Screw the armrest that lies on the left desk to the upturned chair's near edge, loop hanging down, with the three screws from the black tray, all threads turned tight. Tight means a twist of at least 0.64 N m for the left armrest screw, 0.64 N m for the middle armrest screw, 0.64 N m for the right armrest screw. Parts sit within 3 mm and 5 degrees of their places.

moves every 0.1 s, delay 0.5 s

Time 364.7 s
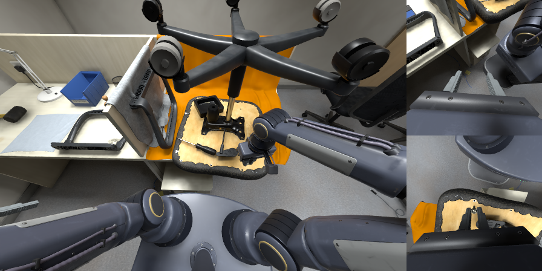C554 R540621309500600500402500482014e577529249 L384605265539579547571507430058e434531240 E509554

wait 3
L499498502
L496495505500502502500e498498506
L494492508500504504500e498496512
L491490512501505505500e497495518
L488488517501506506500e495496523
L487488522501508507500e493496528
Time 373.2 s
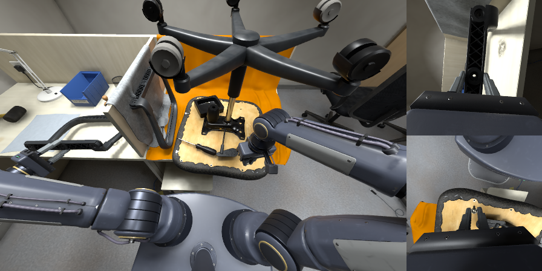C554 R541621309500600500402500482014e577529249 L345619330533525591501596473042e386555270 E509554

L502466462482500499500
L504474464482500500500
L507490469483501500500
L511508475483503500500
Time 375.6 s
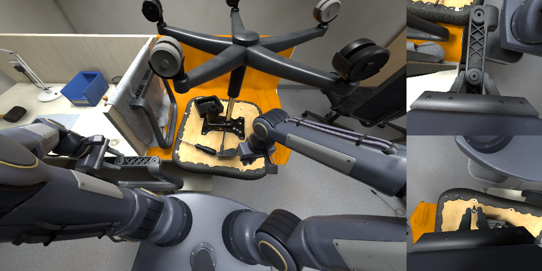C554 R540621309500600500402500482014e577529249 L420624312534594508500508400042e444525260 E509554

L555502495498504498500e508503487
L554502495498504499500e502503489
L553502496499504499500e498502494
L554502496499504498500e495501500
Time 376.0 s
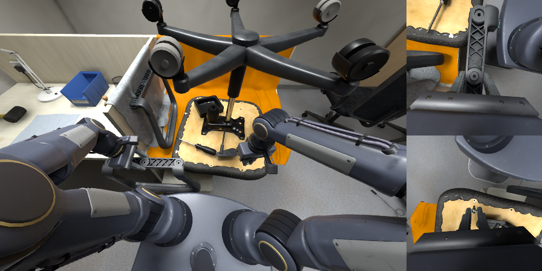C554 R540621309500600500402500482014e577529249 L443627312534594504497506400042e452526253 E509554

L555502496498504498500e493499508
L556501496498504498500e496498514
L553501497498504498500e505497518
L549500497498504498500e514499517
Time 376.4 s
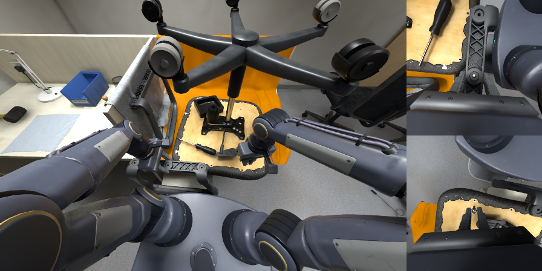C554 R540621310500600500402500482014e577529249 L467629309533594501491504400042e455527247 E509554

L540500497e518501511
L528499499499502498500e515501507
L514497500e507501505
Le501500503
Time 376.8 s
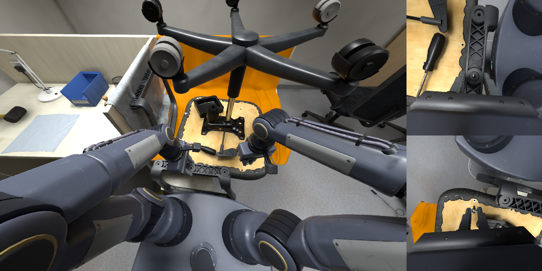C554 R540621310500600500402500482014e577529249 L490632307534594497486502401042e456526251 E509554

hold
hold
hold
L500497500499500499500
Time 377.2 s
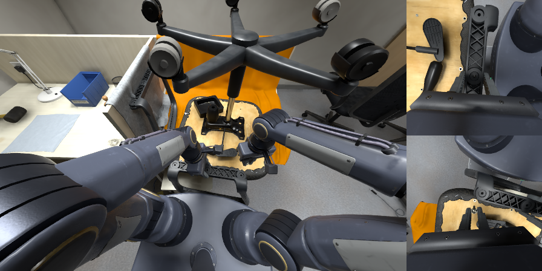C554 R540621309500600500402500482014e577529249 L503633306534594494483500401042e462527254 E509554

hold
hold
L500498499499500499500
hold
hold
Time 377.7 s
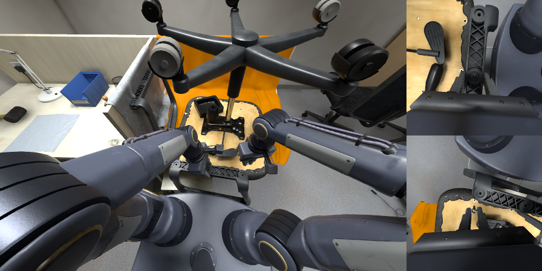C554 R540621309500600500402500482014e577529249 L503633307535594494483501401042e462527254 E509554

hold
hold
L499498499
L498498500
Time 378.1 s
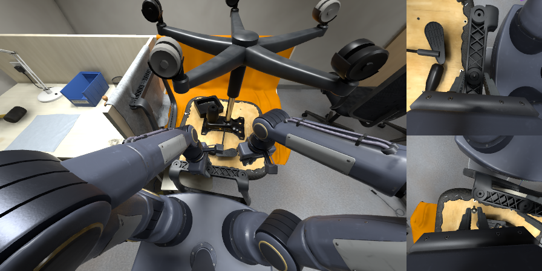C554 R540621309500600500402500482014e577529249 L503633307535594494483500401042e462527255 E509554

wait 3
L502499505
L504501510499499499500
L505503513
L505503513
L504503511
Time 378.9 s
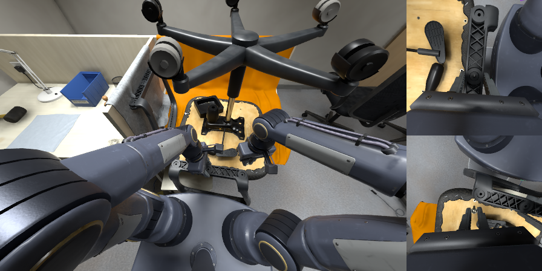C554 R540621309500600500402500482014e577529249 L503633307535594494483500401042e462526255 E509554

L502503507
L500503504500500499500
L499503503
hold
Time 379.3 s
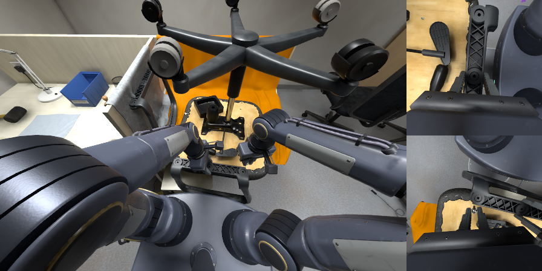C554 R540621309500600500402500482014e577529249 L505634311535593494484500401042e468527260 E509554

hold
hold
hold
hold
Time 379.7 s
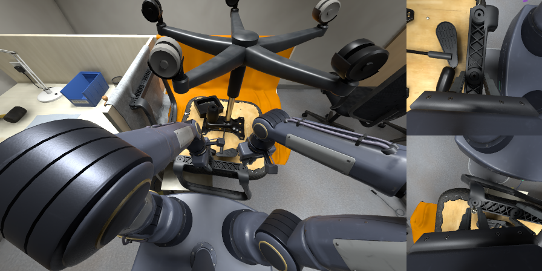C554 R540621309500600500402500482014e577529249 L506637315536593494484500401042e471527264 E509554

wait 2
L500498499
hold
L501498499499501499500
L500499499
hold
L499500499
hold
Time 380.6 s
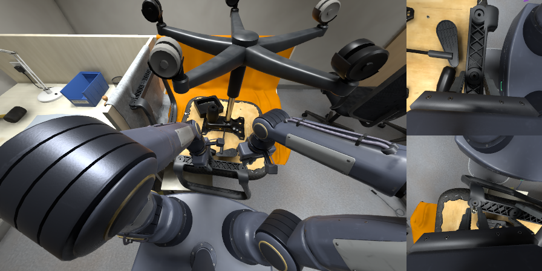C554 R540621309500600500402500482014e577529249 L506637315536593494484500401042e471528264 E509554

L499498499
hold
hold
hold
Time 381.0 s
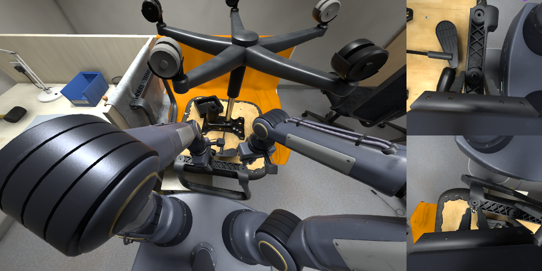C554 R540621309500600500402500482014e577529249 L506638315535593494483500402042e472528265 E509554

hold
hold
L500499498
L500500498
hold
L500500499
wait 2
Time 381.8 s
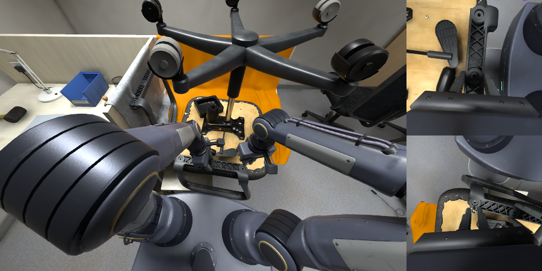C554 R540621309500600500402500482014e577529249 L506638315535593494483500402042e472528265 E509554

hold
R499505499
R498510499
R498513500
R499511500
R499507499
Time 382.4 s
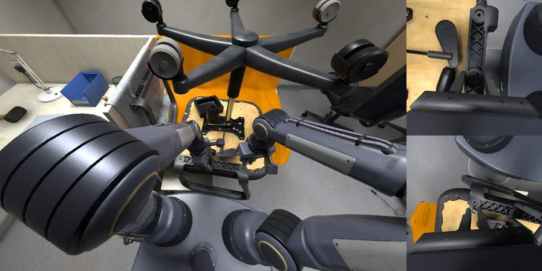C554 R540621310500600500402500482014e577529249 L506638315536593494483500402042e472528265 E509554

hold
hold
hold
hold
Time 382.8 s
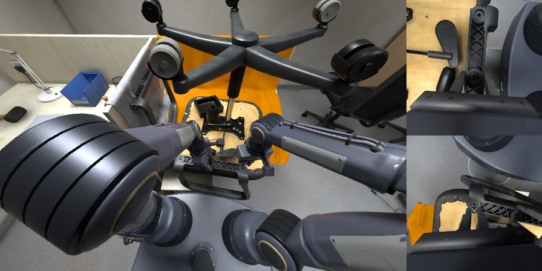C554 R540627309500600500402500482014e575529252 L506638315536593494483500402042e472528265 E509554

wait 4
R499499500
hold
R499499499
hold
hold
hold
R500502500
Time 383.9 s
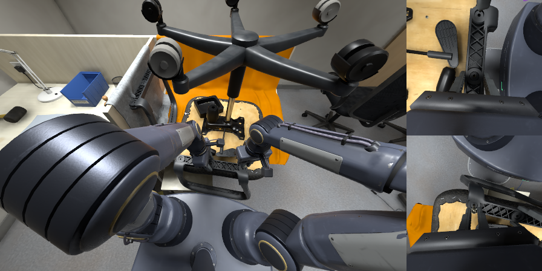C554 R539627309500600500402500482014e575529252 L506638315536593494483500402042e472528265 E509554

R500504501
R500504501
R500503500
R500502499
R499502499
hold
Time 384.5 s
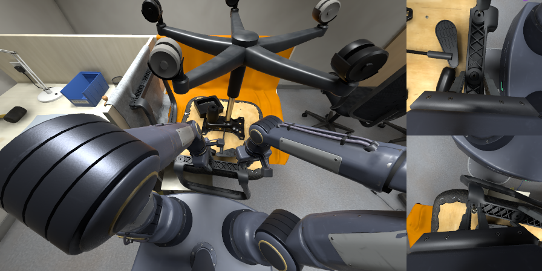C554 R540628310500600500402500482014e574529253 L506638315536593494483500402042e472528265 E509554

R500501499
R500501499
R500502499
R499503499
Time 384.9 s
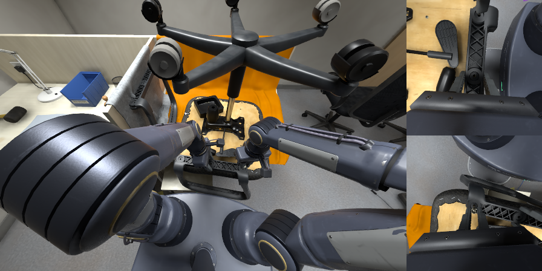C554 R540629310500600500402500482014e574528253 L506638315536593494483500402042e472528265 E509554

R499503499
R500504500
R500504500
R500504499
